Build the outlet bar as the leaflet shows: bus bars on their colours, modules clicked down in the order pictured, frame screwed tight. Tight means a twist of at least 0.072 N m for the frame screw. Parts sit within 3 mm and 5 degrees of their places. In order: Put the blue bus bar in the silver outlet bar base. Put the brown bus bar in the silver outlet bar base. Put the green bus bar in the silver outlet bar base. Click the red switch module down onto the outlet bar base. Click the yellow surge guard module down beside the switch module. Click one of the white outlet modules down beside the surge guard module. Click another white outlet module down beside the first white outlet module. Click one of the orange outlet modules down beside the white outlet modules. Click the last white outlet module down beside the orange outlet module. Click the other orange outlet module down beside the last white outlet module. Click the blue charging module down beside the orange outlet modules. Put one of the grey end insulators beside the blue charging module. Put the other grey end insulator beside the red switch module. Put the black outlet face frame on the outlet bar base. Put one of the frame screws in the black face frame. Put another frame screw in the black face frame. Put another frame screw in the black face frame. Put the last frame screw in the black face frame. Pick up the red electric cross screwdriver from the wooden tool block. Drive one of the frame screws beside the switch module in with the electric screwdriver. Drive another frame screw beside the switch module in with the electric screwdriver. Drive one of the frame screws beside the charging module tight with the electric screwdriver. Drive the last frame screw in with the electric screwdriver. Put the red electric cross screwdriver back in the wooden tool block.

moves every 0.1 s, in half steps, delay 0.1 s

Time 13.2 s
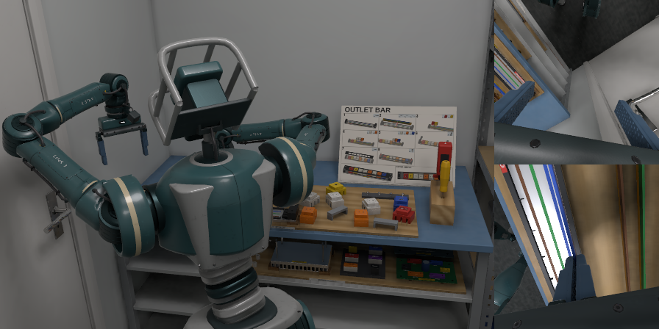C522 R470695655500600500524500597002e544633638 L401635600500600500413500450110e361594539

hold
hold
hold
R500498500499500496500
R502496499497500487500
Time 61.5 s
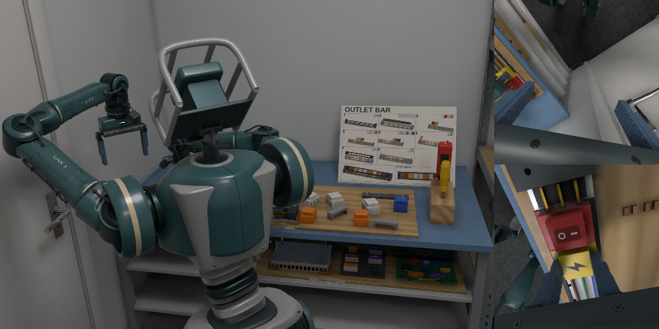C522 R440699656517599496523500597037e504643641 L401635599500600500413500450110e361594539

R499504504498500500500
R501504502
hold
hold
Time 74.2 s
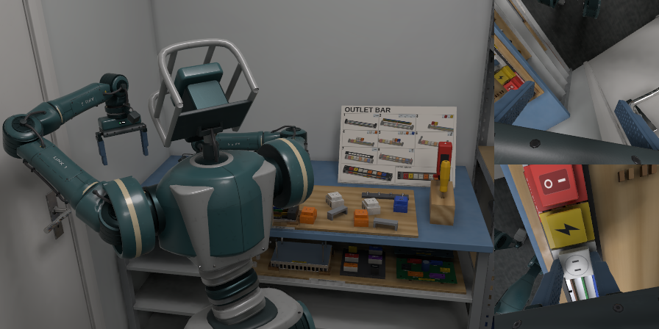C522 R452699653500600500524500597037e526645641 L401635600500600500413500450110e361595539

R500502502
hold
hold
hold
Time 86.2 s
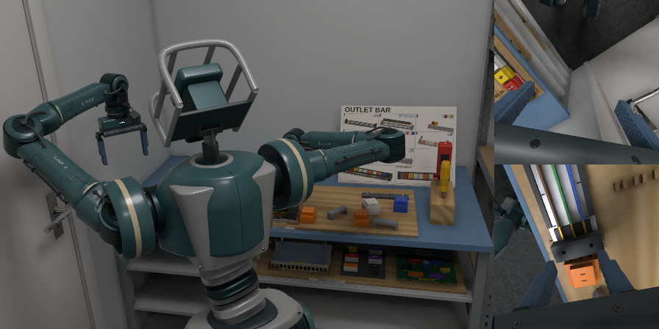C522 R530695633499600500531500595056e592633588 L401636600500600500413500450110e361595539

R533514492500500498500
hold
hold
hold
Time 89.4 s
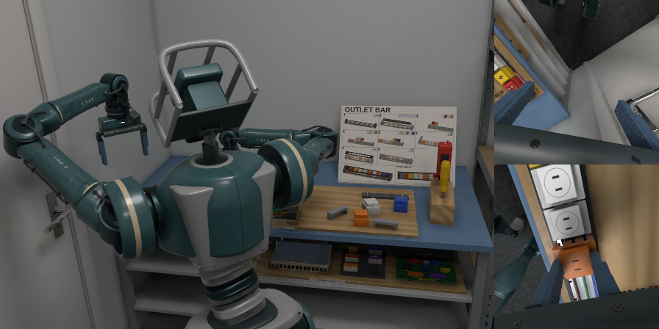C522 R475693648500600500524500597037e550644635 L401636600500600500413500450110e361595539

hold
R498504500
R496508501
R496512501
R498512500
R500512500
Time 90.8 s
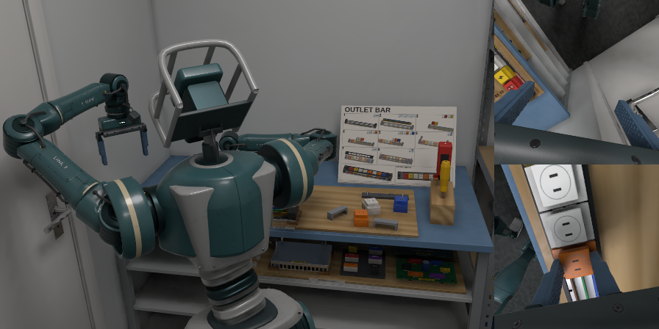C522 R474698648500600500524500597037e549646635 L401635600500600500413500450110e361595539

R502524500
R500528500
R500532500
R500502502
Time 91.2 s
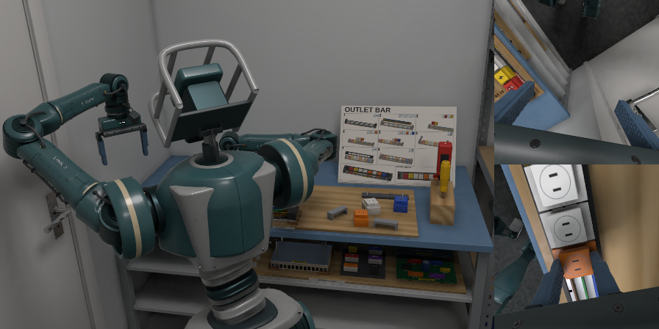C522 R474699648500600501524499597037e549647635 L401635600500600500413500450110e361595539

hold
hold
hold
hold
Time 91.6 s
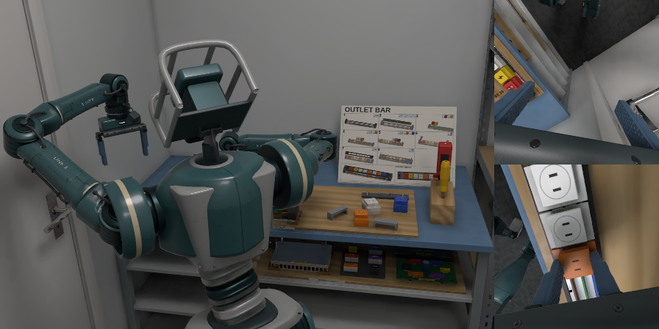C522 R474699648500600501524500597037e549647635 L401636600500600500413500450110e361595539

hold
R500500500
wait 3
R500500502500500500513
hold
hold
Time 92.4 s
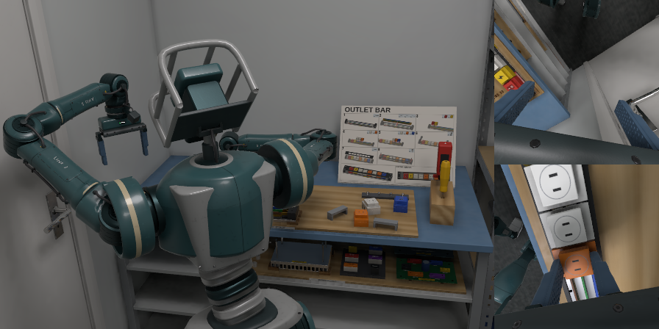C522 R474699648500600501524499597042e549647635 L401636600500600500413500450110e361595539

hold
R500498498
R500484498
R508470500500500500506
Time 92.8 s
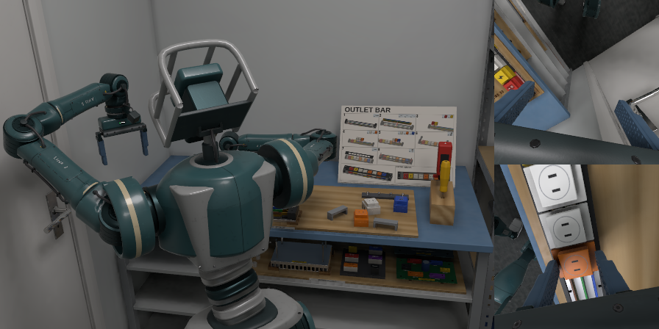C522 R474698648500600500524500597050e549646635 L401636600500600500413500450110e361595539

R552476499500496500500
R600490495498492500500
R630498492498490500500
R634500491500488500500
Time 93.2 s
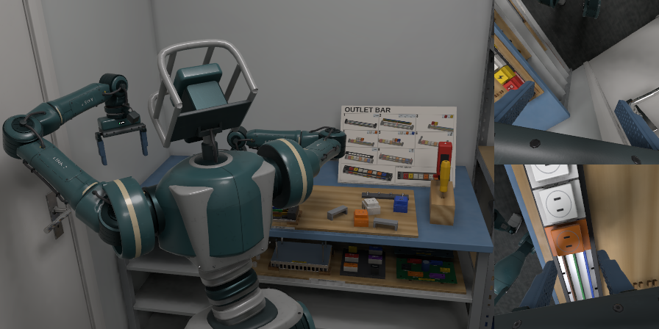C522 R488694647500600500520500598056e565643626 L401636600500600500413500450110e361595539

R632500492500486500500
R632498492500486500500
R632498492500488500500
R634498493500488500500
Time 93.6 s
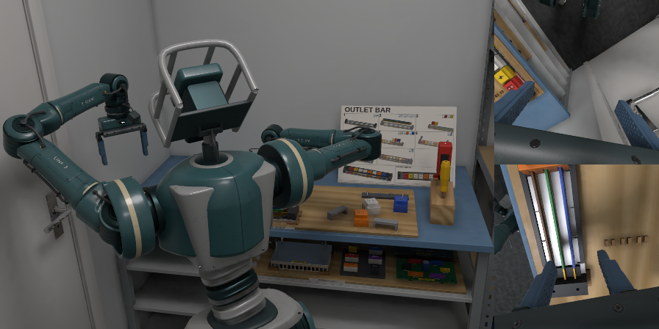C522 R517694646499600500511500599056e584636604 L401636600500600500413500450110e361595539

R634500493499486498500e549472397
R633500495499486498500e537480402
R631500494500488500500
R631498494500488500500
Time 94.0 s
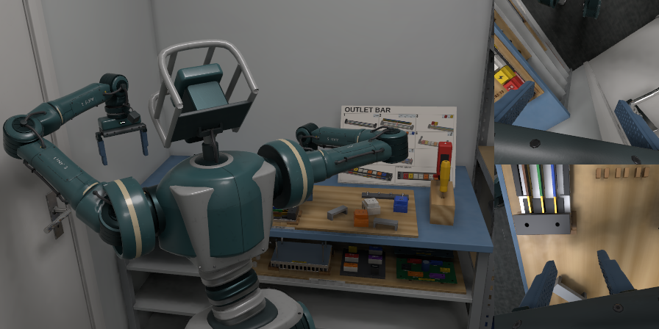C522 R545694644500600500501500600056e593631583 L401636600500600500413500450110e361595539

R631498494500486498500
R630500494500486498500
R617504495500488500500e504494452
R602508495500490500500e503504472
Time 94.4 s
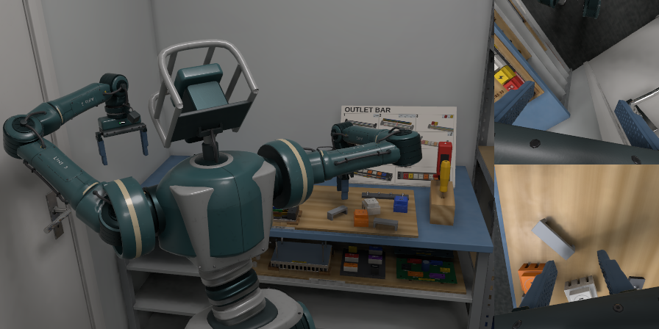C522 R573694643500600500492500600056e595628570 L401636600500600500413500450110e361595539

R583514496
R565518498
R536514497
R513504499
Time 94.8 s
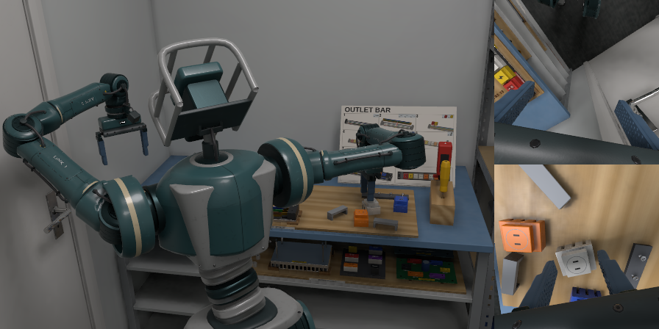C522 R589697642499600500489500599056e595628567 L401636600500600500413500450110e361595539

hold
hold
hold
hold
R500520500
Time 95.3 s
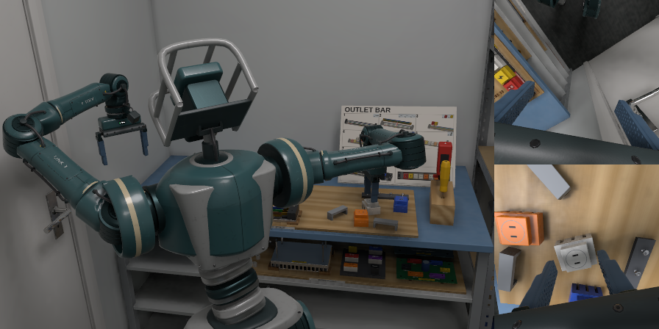C522 R589697642500600500489500599056e595628567 L401636600500600500413500450110e361595539

R500536500500498500460
R501528502500498500460
R501510502500500500460
R500500500500500500460
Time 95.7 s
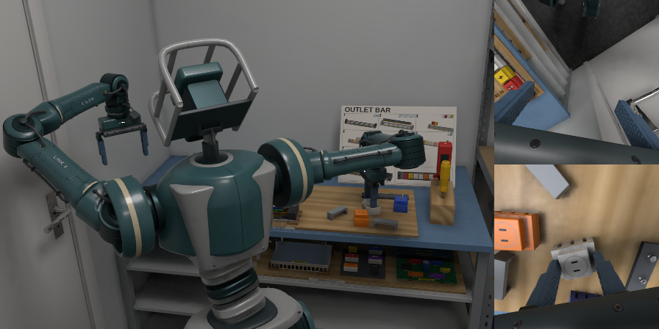C522 R590702642500600500488500599038e595628568 L401636600500600500413500450110e361595539

R500500500500500500462
hold
R500492500
R500456500
R492420500e500496485
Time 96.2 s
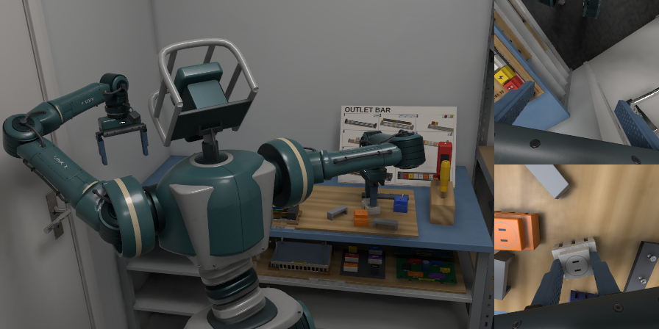C522 R589701642500600500488500599037e595628568 L401636600500600500413500450110e361595539

R452424500500504500500e499498496
R411452502500508500500e499500512
R384478504498512500500e499500529
R377492504500512500500e498506539
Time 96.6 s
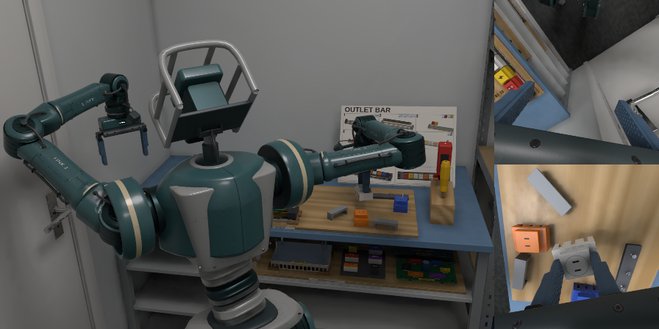C522 R577687642500600500492500600037e595628569 L401635600500600500413500450110e361595539

R376498502500512500500
R376500502500514502500
R376502502500514502500
R378500502500514502500
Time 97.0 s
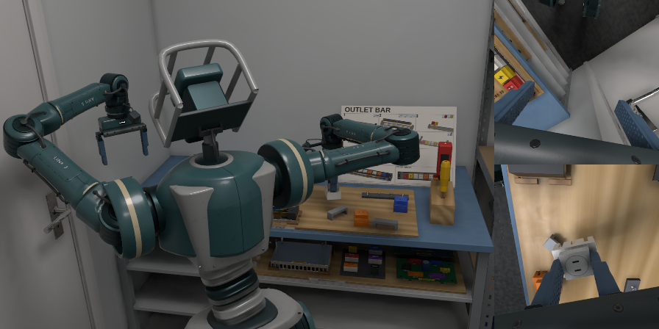C522 R551687643500600500502500600037e593629582 L401636600500600500413500450110e361595539

R378500502500514500500
R377500504500514500500
R377500504500514500500
R377500504500514502500
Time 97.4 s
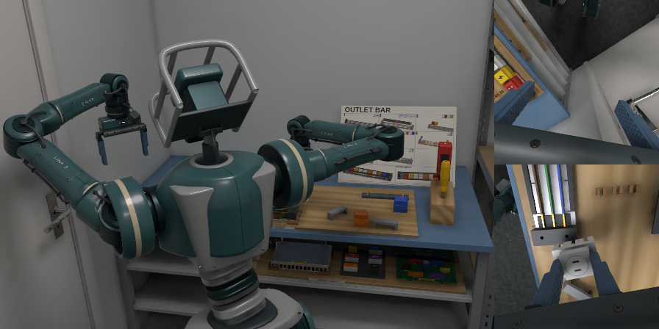C522 R525687644501600500511500599037e585635603 L401636600500600500413500450110e361595539

R380502503500514502500
R386502504500512500500e421528593
R398508503500510500500
R410514504502510500500
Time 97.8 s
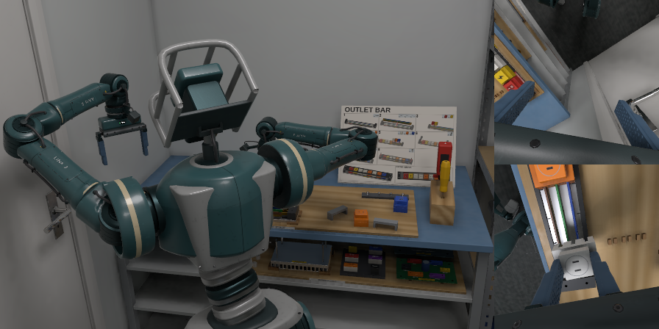C522 R500687644501600500520500598037e569642623 L401636600500600500413500450110e361595539

R433528504
R453534507
R474524504
hold
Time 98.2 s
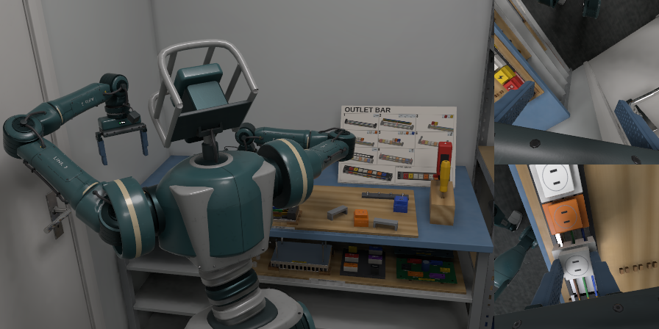C522 R487693645500600500524500597037e560646629 L401636600500600500413500450110e361595539

R500500500
hold
hold
R498504500
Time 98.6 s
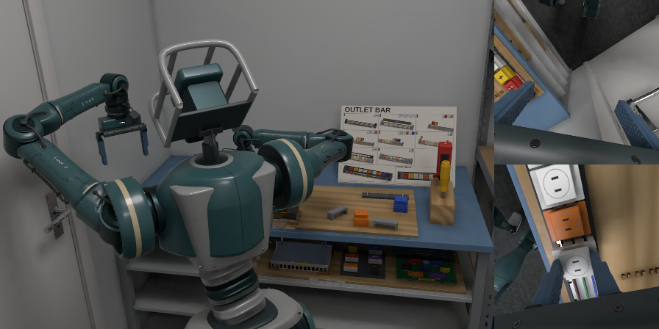C522 R486693645500600500524500597037e560646629 L401636600500600500413500450110e361595539

R496508499500498500500
R496510499
R498510500
R500512500
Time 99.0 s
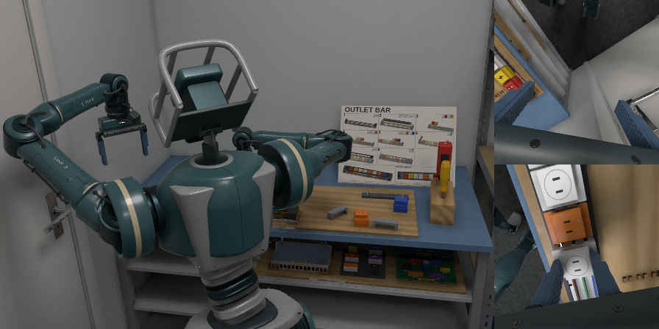C522 R486695645500600500523500597037e560646629 L401636600500600500413500450110e361595539

R500512500
R500510500
R500510500
R500512500
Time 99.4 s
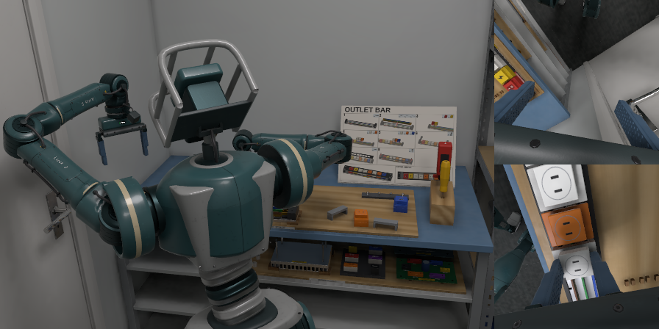C522 R486697645500600500523500597037e560647629 L401636600500600500413500450110e361595539

R500512500
R502512500
R502514500
R502518500
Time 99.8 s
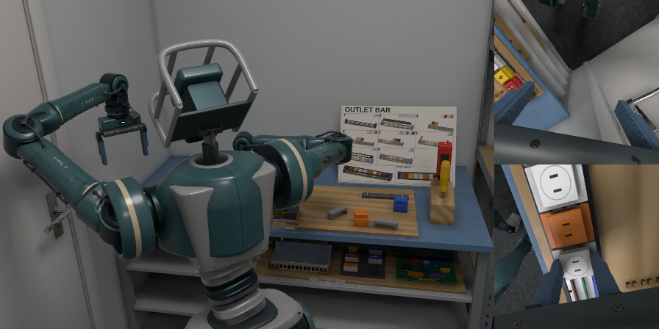C522 R486699645500600501523499597037e560647629 L401635600500600500413500450110e361595539

R502524500
R502528500
R502532500
R500502502
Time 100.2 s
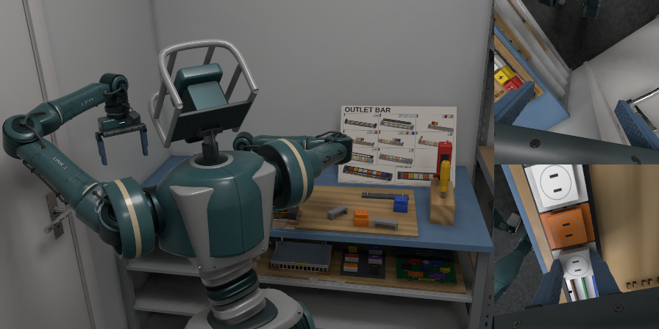C522 R486699645500600501523499597037e560648629 L401635600500600500413500450110e361595539

hold
hold
hold
hold
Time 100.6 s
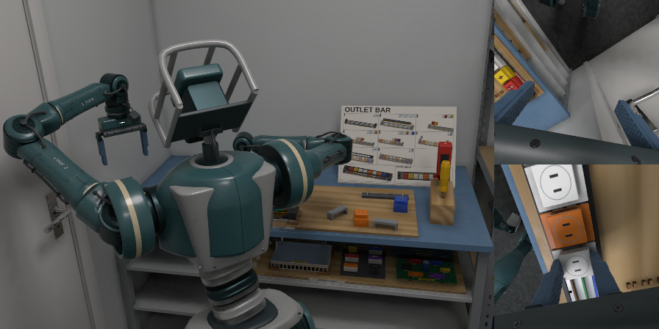C522 R486699645500600501523499597037e560648629 L401635600500600500413500450110e361595539

hold
R500500502
hold
hold
hold
R500500500500500500500
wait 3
R500500500500500500513
hold
hold
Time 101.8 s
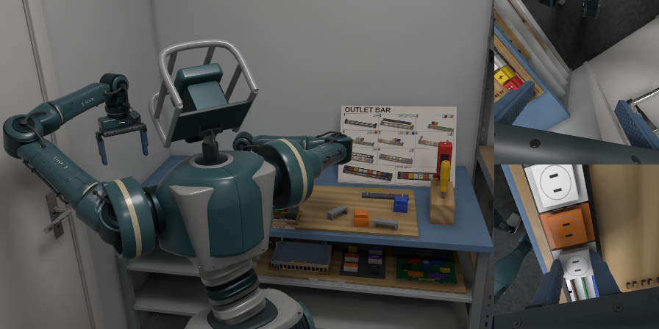C522 R486699645500600501523499597042e560648629 L401636600500600500413500450110e361595539

hold
R500498500
R500484500
R509470498498500500506
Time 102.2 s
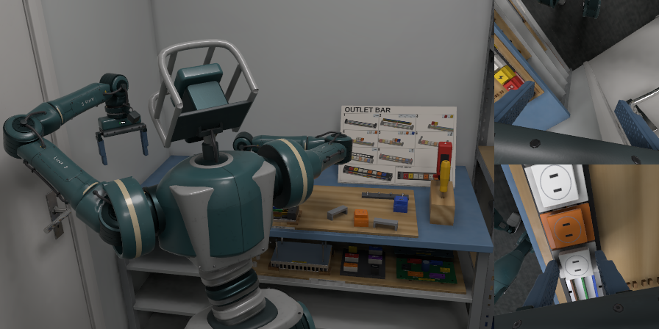C522 R486698645500600501523499597050e560647629 L401636600500600500413500450110e361595539

R548474489
R592486478500498500500
R619494470500496500500
R621498469
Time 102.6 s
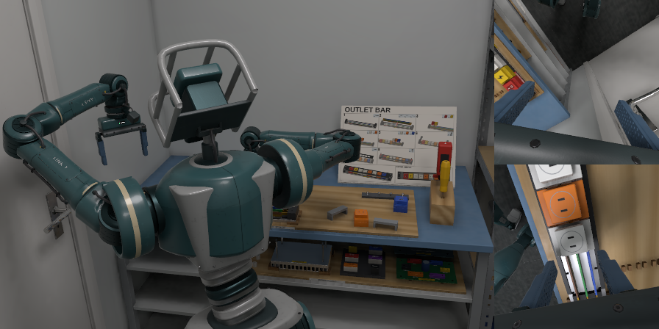C522 R499694642500600500522500597056e574642618 L401636600500600500413500450110e361595539

R621500471500498500500
R621500469500496500500
R621500469
R621500469498498500500e543454373
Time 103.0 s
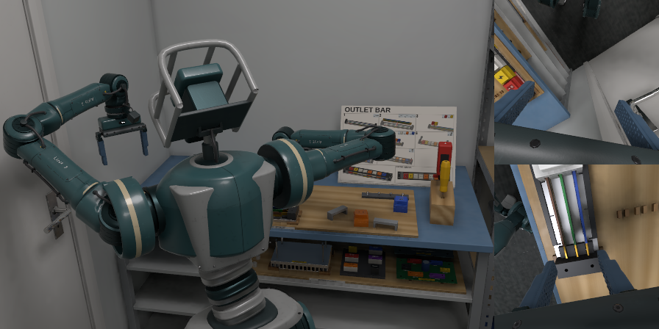C522 R525694636499600501520499598056e590631592 L401636600500600500413500450110e361595539

R621500471498498500500e530462373
R621500471500496500500e516466378
R619500470e506472388
R615500471500498498500
